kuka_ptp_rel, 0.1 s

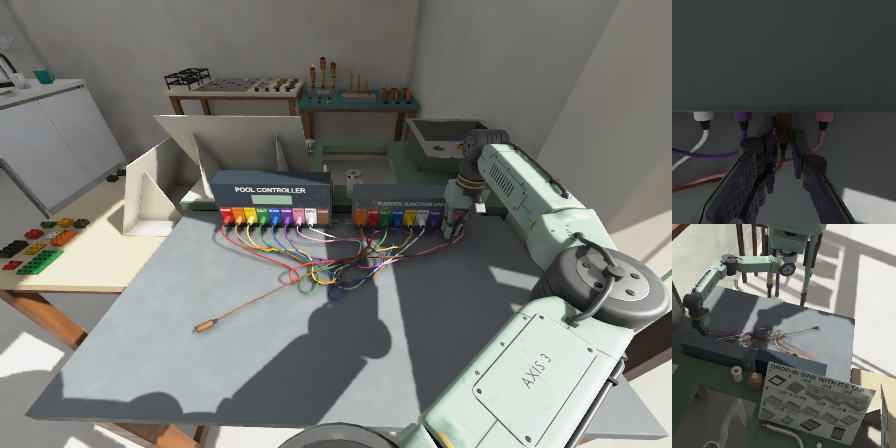R joints 61 100 -89 63 99 -93 3, 797 -309 50, 4 0 -100, 0 -100 0, 13. Torso joints 595. Base. Camera 241 2 516, 77 2 -63, 2 -100 0

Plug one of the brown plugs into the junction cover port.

PTP_REL {A1 -0.60, A2 -0.06, A3 0.01, A4 -0.93, A5 -0.12, A6 -0.10, A7 -0.33}
GRIP(0.0)
